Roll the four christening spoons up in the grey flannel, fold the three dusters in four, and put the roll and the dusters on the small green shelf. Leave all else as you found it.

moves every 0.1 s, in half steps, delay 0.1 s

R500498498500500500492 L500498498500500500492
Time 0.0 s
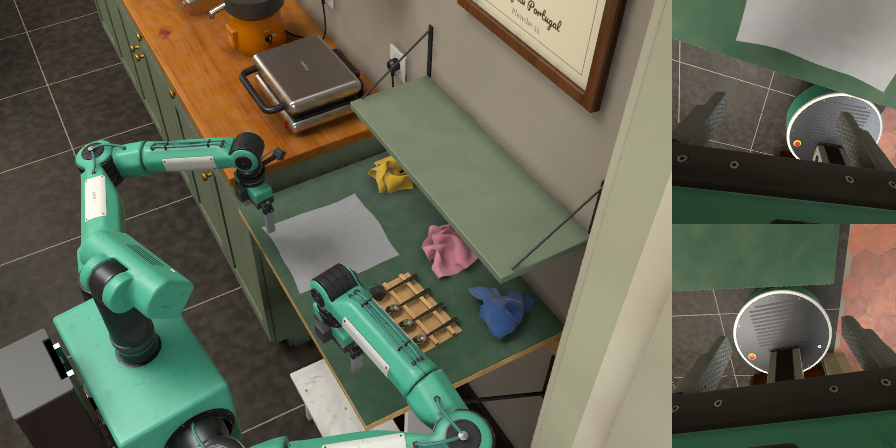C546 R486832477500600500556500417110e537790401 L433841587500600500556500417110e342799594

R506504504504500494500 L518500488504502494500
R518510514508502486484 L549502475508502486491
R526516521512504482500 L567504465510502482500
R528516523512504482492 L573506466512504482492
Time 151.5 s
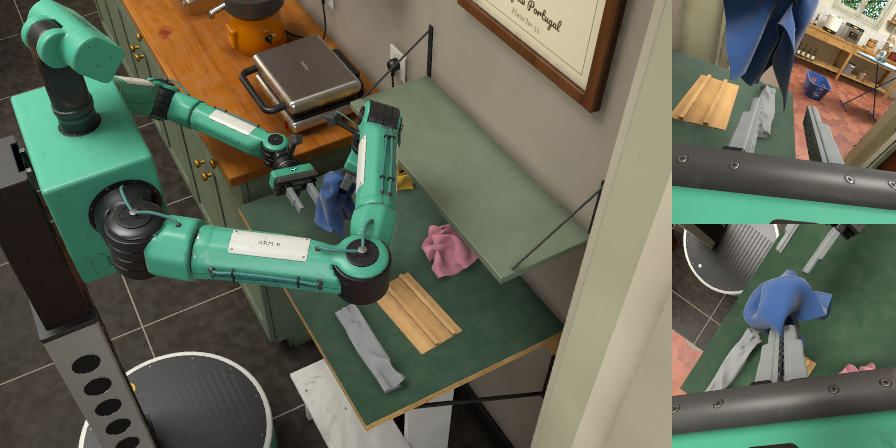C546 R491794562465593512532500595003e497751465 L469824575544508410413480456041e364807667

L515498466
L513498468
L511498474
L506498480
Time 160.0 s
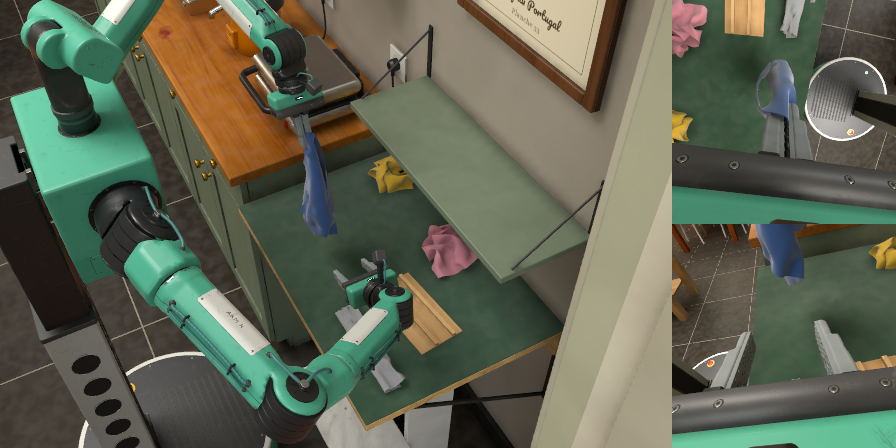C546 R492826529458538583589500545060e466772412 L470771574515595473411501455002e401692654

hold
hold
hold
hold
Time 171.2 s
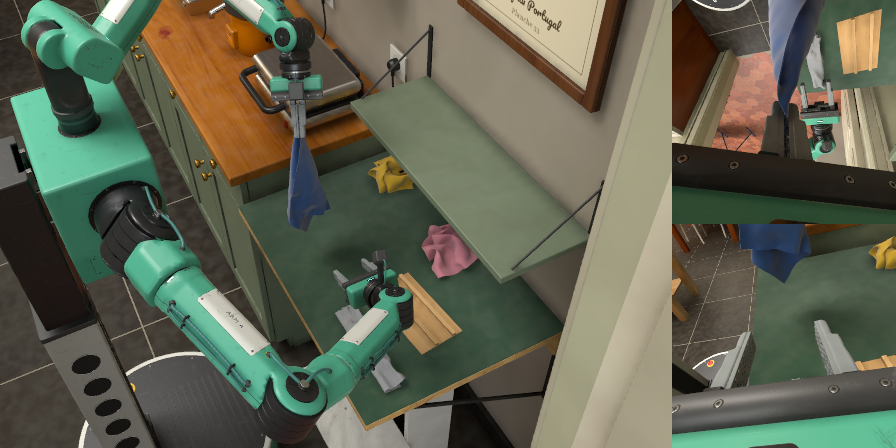C546 R492826529458538583589500545060e466772412 L466768577501588453600501502002e397696661

hold
hold
hold
hold
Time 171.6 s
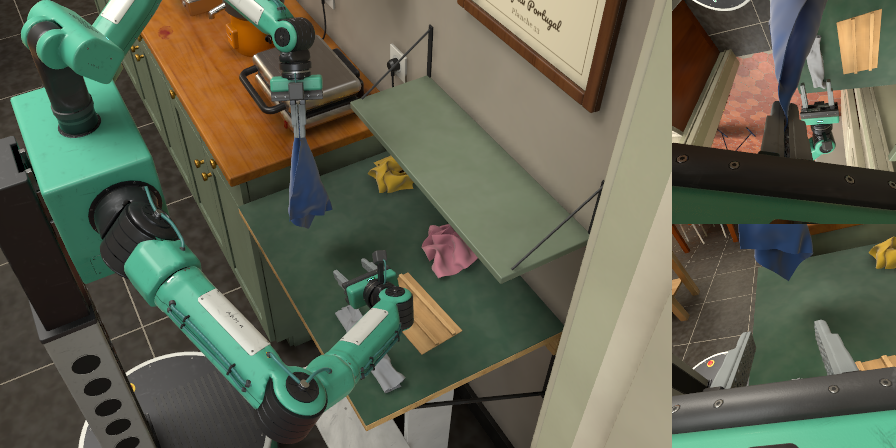C546 R492826529458538583589500545060e466772412 L466768577501588453600501502002e397696661

hold
hold
hold
hold
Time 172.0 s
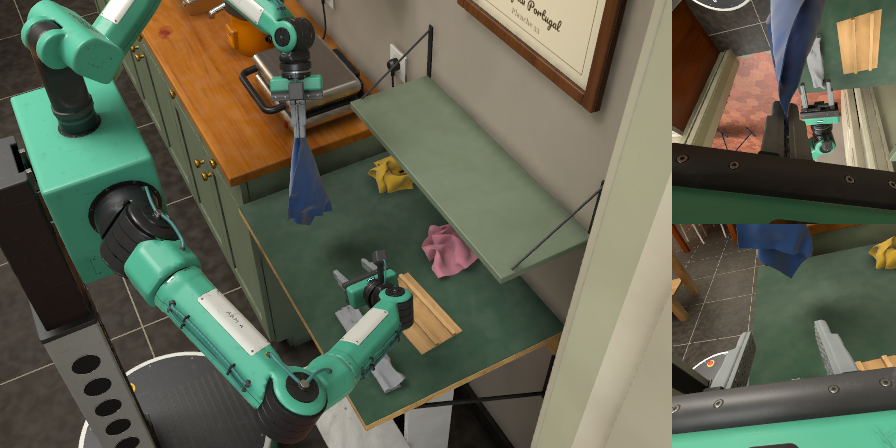C546 R492826529458538583589500545060e466772412 L466768577501588453600501502002e397696661

hold
hold
hold
hold
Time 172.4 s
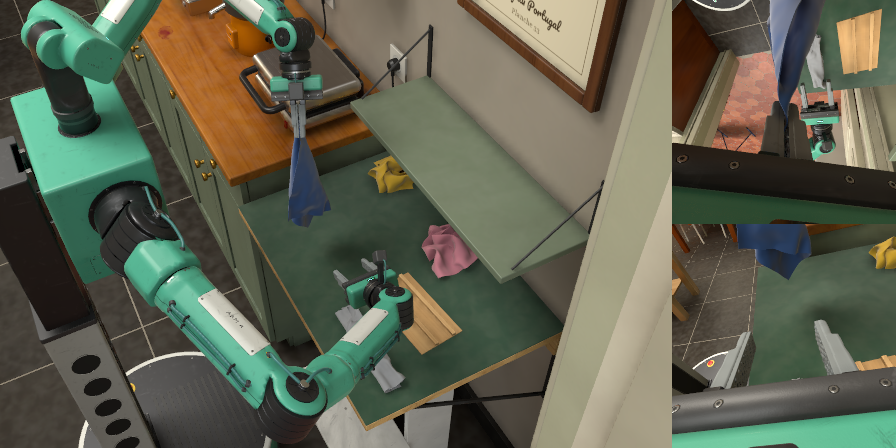C546 R492826529458538583589500545060e466772412 L466768577501588453600501502002e397696661

hold
hold
hold
hold
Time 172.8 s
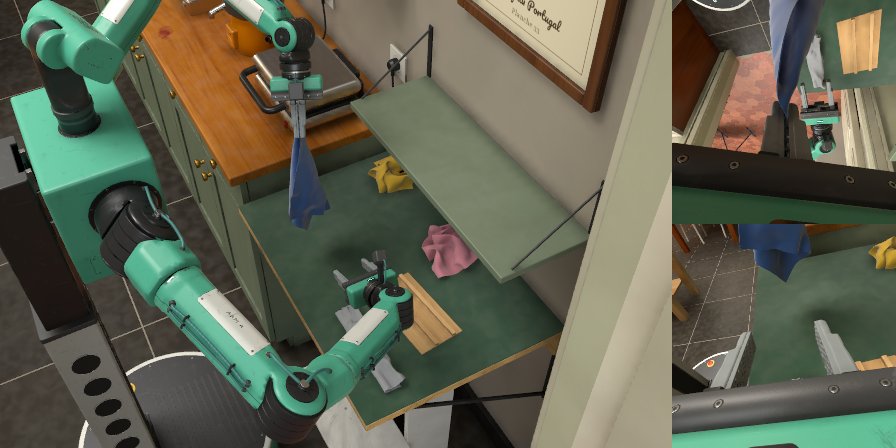C546 R492826529458538583589500545060e466772412 L466768577501588453600501502002e397696661

hold
hold
hold
hold
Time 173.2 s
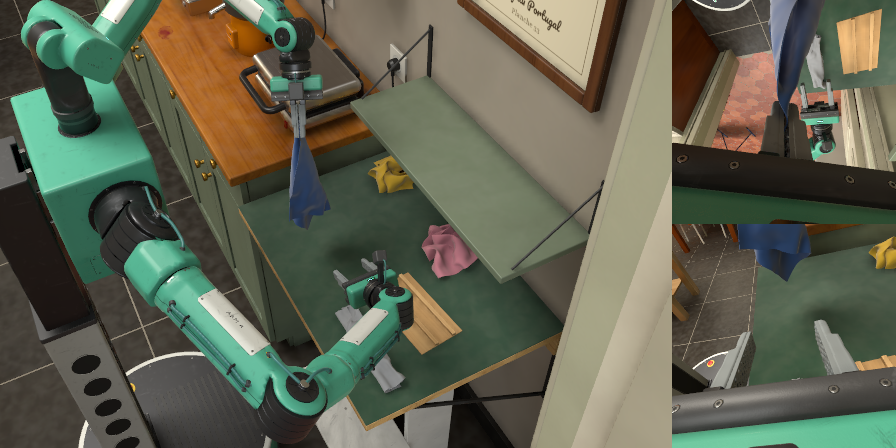C546 R492826529458538583589500545060e466772412 L466768577501588453600501502002e397696661

R484494510502510500500 L498498504500490500500
R472488517504518500496 L500500506500482500500
R466486517504522500500 L498498506500480500500
R468486517504522500496 L500496506500480500500
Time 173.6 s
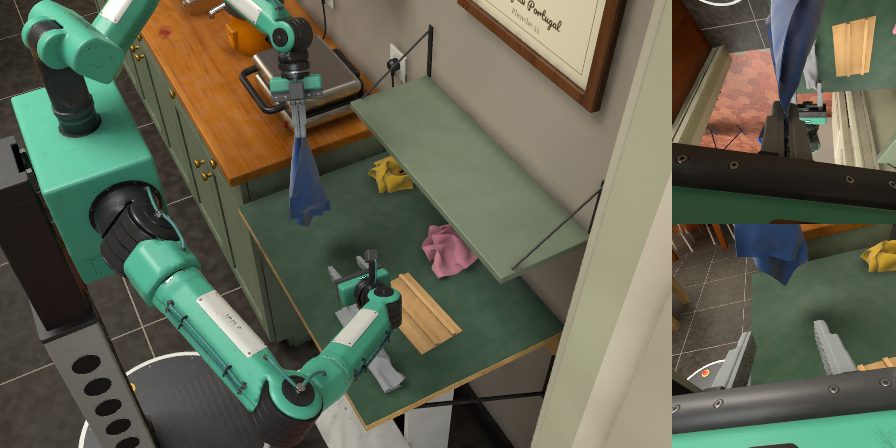C546 R488825532466536587593500537056e464771410 L467769578504588453599501511002e395695661

R468486517504522500500 L502498506500480500500
R470486519504522502500 L502500506500480500500
R470488519504522502500 L502498506500480498500
R468488519504522500496e480512488 L500498506502480498500
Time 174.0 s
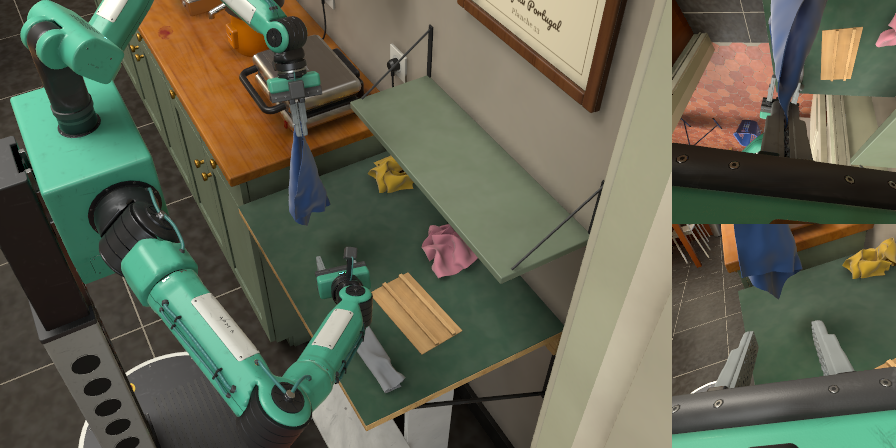C546 R482823536481533592598500520055e460769406 L468768579511588454597501526002e393692661

R466486519504522500500e478518490 L500500506500480500500e492478488
R466486517504522500500e480518492 L500498506500480500500
R470488517504520500500e484518494 L500498506500480500500
R470488519504520500496 L502498508500480500500
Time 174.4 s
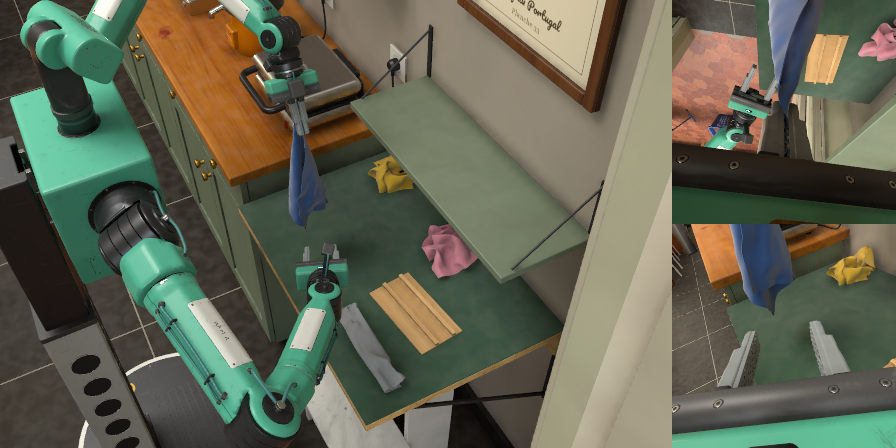C546 R475820539496531595600499504051e456772403 L469769580518588457592501540002e390687658

R468488521504522500500 L502498508500480500500
R468488521504522500500 L502498506500480500500
R468486519506522500500 L500498506500480500500
R470486515504520500500e508514512 L500498506502482500500
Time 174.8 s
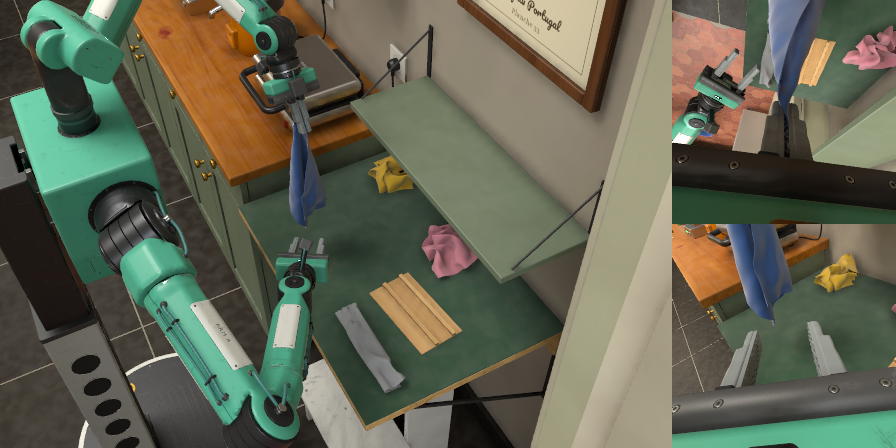C546 R469818544512527595599500488047e455775403 L470768581524588460584501554002e389683656

R478492510502512500500e510506510 L498498504500488498500
hold
L498500502500500500500
hold
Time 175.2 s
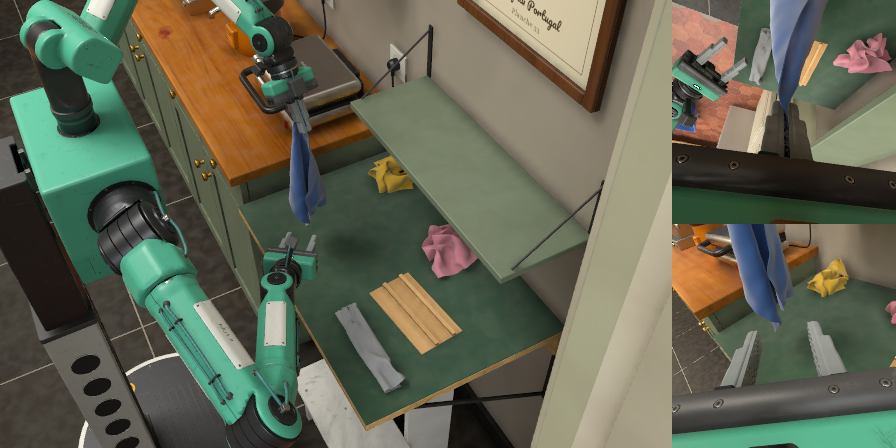C546 R465817545519526595598500480047e455777405 L470769582528588462580500560002e387679653

hold
hold
hold
L494496502
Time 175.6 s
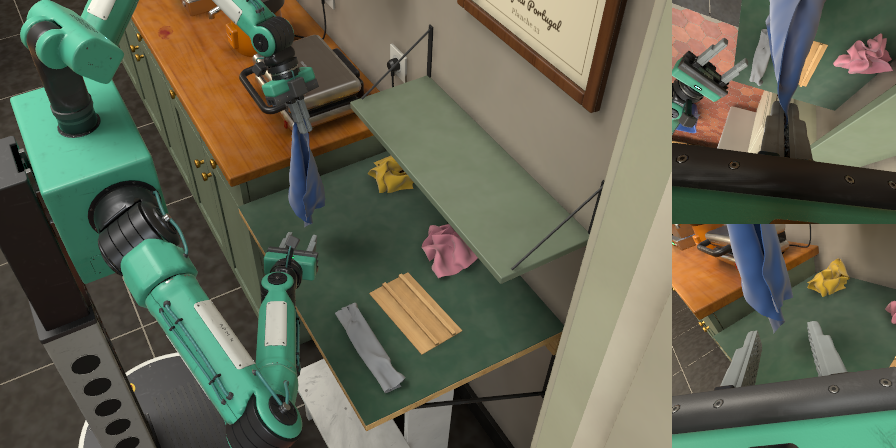C546 R466817545519526595598500480047e455777405 L470769582527588462581501559002e388679653

hold
hold
hold
hold
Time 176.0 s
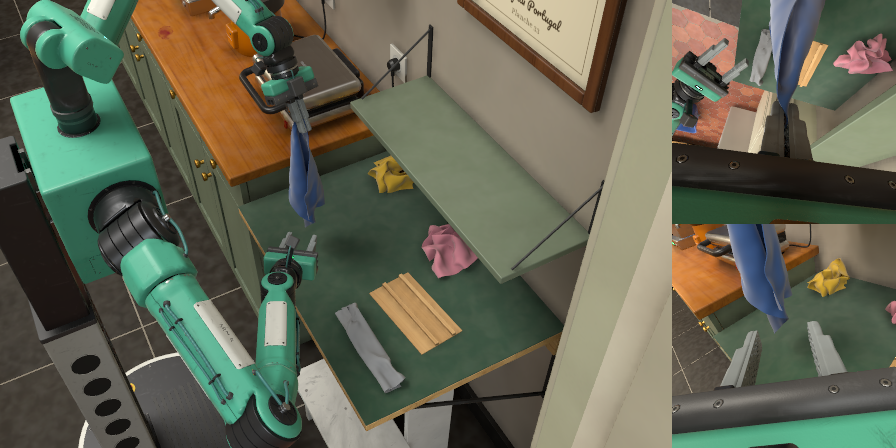C546 R466817545519526595598500480047e455777405 L470768582527588462581501559002e387679653

hold
hold
hold
hold
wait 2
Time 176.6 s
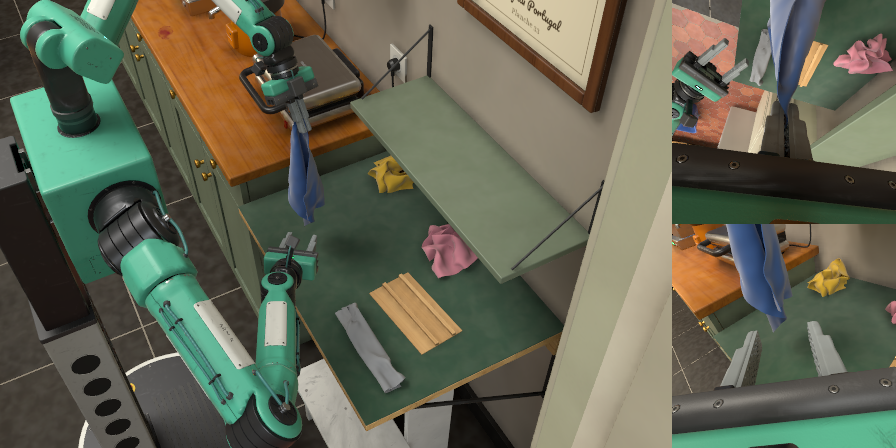C546 R466817545519526595598500480047e455777405 L470768582527588462581501559002e387679653

hold
hold
hold
hold
